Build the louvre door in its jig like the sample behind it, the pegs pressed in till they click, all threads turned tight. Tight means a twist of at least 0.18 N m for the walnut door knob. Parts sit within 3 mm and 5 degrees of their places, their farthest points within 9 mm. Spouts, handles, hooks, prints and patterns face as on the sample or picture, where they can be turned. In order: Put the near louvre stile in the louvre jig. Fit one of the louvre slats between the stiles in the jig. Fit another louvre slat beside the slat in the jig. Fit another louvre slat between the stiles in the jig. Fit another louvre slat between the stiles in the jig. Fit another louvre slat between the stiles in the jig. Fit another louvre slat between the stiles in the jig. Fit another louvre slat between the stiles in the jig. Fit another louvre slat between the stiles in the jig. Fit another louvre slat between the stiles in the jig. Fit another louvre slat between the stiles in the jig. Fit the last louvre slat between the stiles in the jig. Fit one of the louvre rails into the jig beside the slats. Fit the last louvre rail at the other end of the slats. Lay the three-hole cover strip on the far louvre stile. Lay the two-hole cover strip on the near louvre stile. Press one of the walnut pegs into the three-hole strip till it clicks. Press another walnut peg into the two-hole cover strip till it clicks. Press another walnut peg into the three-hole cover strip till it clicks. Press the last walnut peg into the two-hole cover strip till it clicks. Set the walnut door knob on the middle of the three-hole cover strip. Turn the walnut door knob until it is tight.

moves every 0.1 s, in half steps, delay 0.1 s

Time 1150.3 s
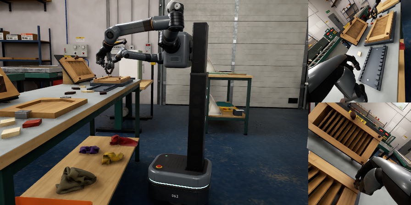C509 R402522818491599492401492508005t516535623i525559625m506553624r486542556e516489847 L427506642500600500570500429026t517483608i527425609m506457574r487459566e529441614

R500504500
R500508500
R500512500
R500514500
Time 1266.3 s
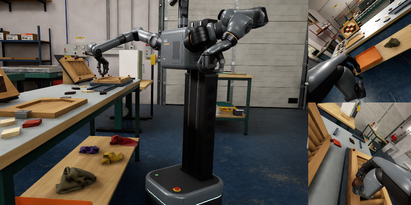C509 R397521773502600501548498588025t517524623i525565625m506566625r486542556e468444764 L559506512500600500599500512012t518473607i526434609m506456575r487460567e628439585

R498498499499410502500t500496500i500504500m500504500
R498498499502396501500e546398463
R498498499502392501500t500499500i500504500m500503500r500499503
R498498499499390502500t500501500r500498506
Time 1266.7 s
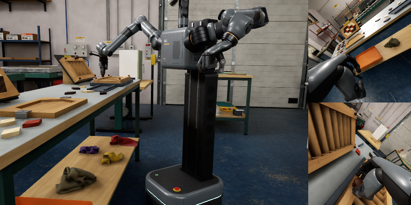C509 R397521772501600503481498598032t517521623i525569625m506570625r486542556e476425758 L559506512500600500599500512012t518473607i526434609m506456575r487460567e628439585

R500496500499388502500i500502500r500497507
R501496498501390503500r500499506
R503498499500390500500r500500504
R506502502501390498500t500501500
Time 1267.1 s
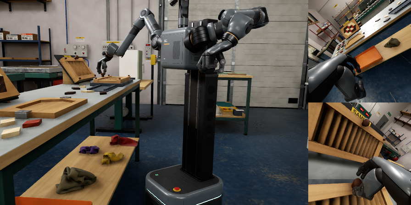C509 R397520772498600503415497553033t517521624i526571625m506571625r487540564e485413753 L559506512500600500599500512012t518473607i526434609m506456575r487460567e628439585

R506506502500390500500
R504506500498390499500
R502504501500388500500r500500501
R500502500500388500500
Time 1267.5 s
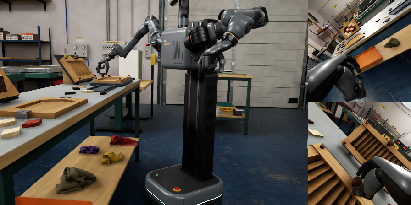C509 R398521772498600500403498474033t517522624i526571625m506571625r487540565e494422765 L559506512500600500599500512012t518473607i526434609m506456575r487460567e628439585

R500500500500388500500
R499500502500390500500
R498502504500390500500
R499502502500390500500
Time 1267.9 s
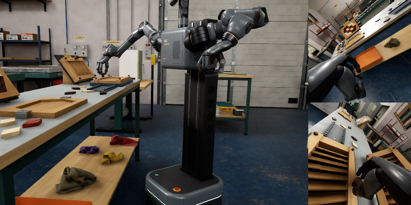C509 R399521772498600498454497411033t517522624i526571625m506571625r487540566e483433768 L559506512500600500599500512012t518473607i526434609m506456575r487460567e628439585

R499502502503388499500
R497502501503390499500
R497502501501392498500
R498502499501398498500
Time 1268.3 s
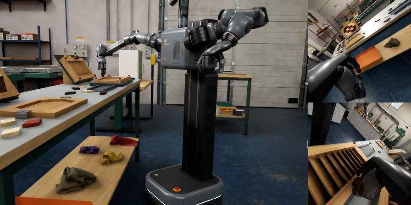C509 R399521773499600497533498406032t517522624i526571625m506571625r487540566e466450764 L559506512500600500599500512012t518473607i526434609m506456575r487460567e628439585

R496500498503410499500
R496498498503444499500
R499498497500478500500
R500500500500494500500
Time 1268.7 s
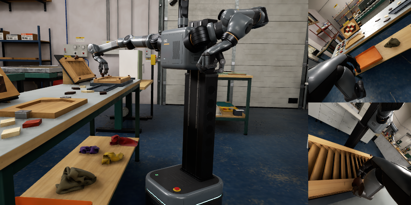C509 R398521773501600497577497436033t517522624i526571625m506571625r487540566e455460756 L559506512500600500599500512012t518473607i526434609m506456575r487460567e628439585

hold
hold
hold
hold
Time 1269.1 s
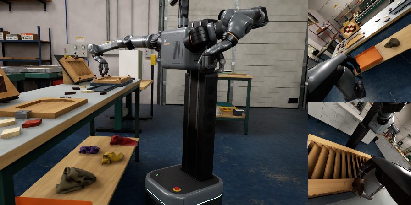C509 R398521773501600497577497437033t517522624i526571625m506571625r487540566e454461755 L559506512500600500599500512012t518473607i526434609m506456575r487460567e628439585

R500500500500502500500t500505500i500495500m500495500
R500500500m500494500
R500500500500504500500t500505500i500495500m500494500
R500500500500510500500t500499500i500495500m500494500
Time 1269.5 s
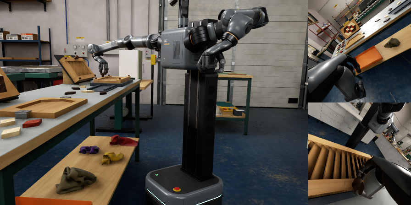C509 R398521773501600497577497436026t517524624i525567625m506567625r487540566e454461755 L559506512500600500599500512012t518473607i526434609m506456575r487460567e628439585

R501500498500526500500i500495500m500499499
R501500498500544500500i500497500
R502500501500570500500t501512498i500497499m500495498r500500499
R500500500499592502500t502521495i500494498m500491497r500500497
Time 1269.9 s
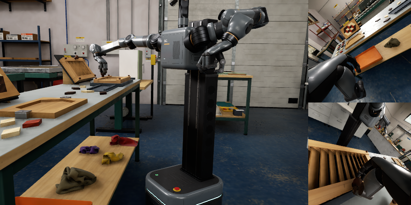C509 R399521772501600498558498419026t517522624i525564625m506566625r487540566e457459758 L559506512500600500599500512012t518473607i526434609m506456575r487460567e628439585

R498498499499602502500t502523494i499492497m500489497
R498498499499608502500t502523493i499490496m500488495r500500497
R498498499499610502500t502524492i499488496m500486495r500500497
R498498499499610502500t503525492i499487496m500486494e579418509
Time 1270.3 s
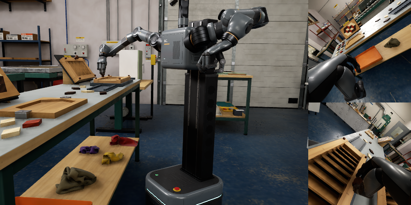C509 R399521772499600498485498401022t517527623i525564624m506566625r487540563e471444766 L559506512500600500599500512012t518473607i526434609m506456575r487460567e628439585

R498498499499612502500i499488496r500500497
R497498501497610501500r500500497
R499498502500608500500
R497498501500610500500
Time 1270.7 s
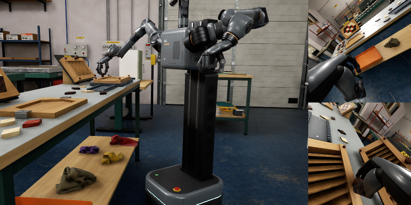C509 R398521771498600499417498444021t517527624i525564624m506565625r487540559e487428767 L559506512500600500599500512012t518473607i526434609m506456575r487460567e628439585

R497498501499610502500r500501498
R497496503501608503500
R495496502502606501500
R495496502502606501500r500501499
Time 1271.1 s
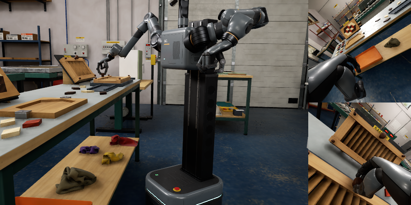C509 R398521771498600500403498523021t517526624i525564624m506565625r487541557e493419762 L559506512500600500599500512012t518473607i526434609m506456575r487460567e628439585

R494496504502606501500e450484460
R496498505500608500500
R498498504498610499500
R498500504498610499500
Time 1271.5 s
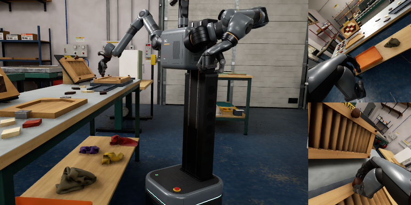C509 R397521772500600502450498586021t517526624i525563624m506565625r487542556e482415753 L559506512500600500599500512012t518473607i526434609m506456575r487460567e628439585

R501500503500608500500
R501500503501608498500
R501500503499600497500
R502502501498586499500
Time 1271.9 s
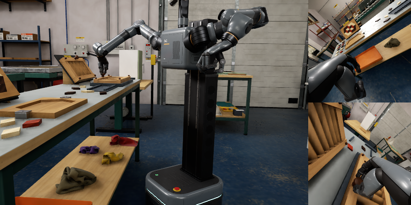C509 R397521773501600502528498596021t517526624i525563624m506565625r487542556e472432761 L559506512500600500599500512012t518473607i526434609m506456575r487460567e628439585

R502502501501552498500
R503502499501518498500
hold
hold
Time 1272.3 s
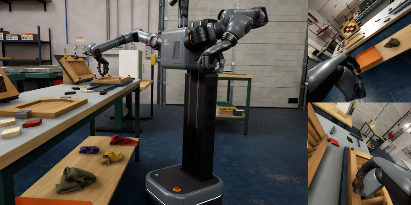C509 R397521773502600501557498582021t517526624i525563624m506565625r487542556e467446765 L559506512500600500599500512012t518473607i526434609m506456575r487460567e628439585

R502500501t501521493i499491497m500490496r500501500
R502500501500494500500t500508498i500496499m500496499
R500500500500472500500t500499500i500501500m500501500r500499500
R500500500500448500500t500499500i500501500m500501500r500499500
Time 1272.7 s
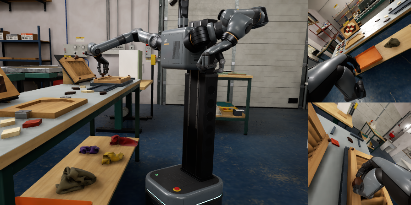C509 R397521773502600501554498584023t517526624i525564624m506565625r486543556e468446764 L559506512500600500599500512012t518473607i526434609m506456575r487460567e628439585

R499500497502424501500t500498500i500502500m500502500
R497500497501406503500t500498500i500502500m500502500e539398468
R498498499499396502500t500496500i500505500m500505500r500500501
R500496500500392500500t500498500r500499505
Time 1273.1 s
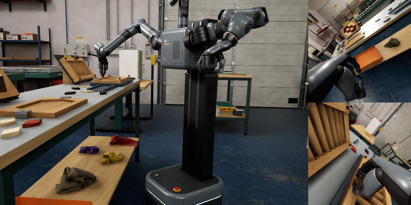C509 R397521772501600502497498600028t517523624i525566624m506568625r487542556e474429760 L559506512500600500599500512012t518473607i526434609m506456575r487460567e628439585

R500496500502390501500
R500498500501390503500t499501500i500502500r500499505
R501498498500388500500m500500499r500499506
R504500500500388500500
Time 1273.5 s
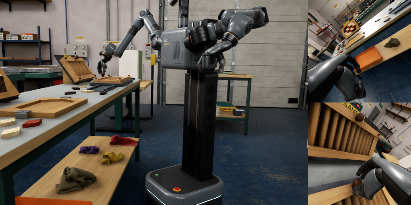C509 R397521772499600503426497567034t517521624i526571624m506572625r487541562e483414753 L559506512500600500599500512012t518473607i526434609m506456575r487460567e628439585

R507502503500388500500
R508506501499388497500t500502499
R506506502499390497500r500500501e511554546
R502504501500390500500
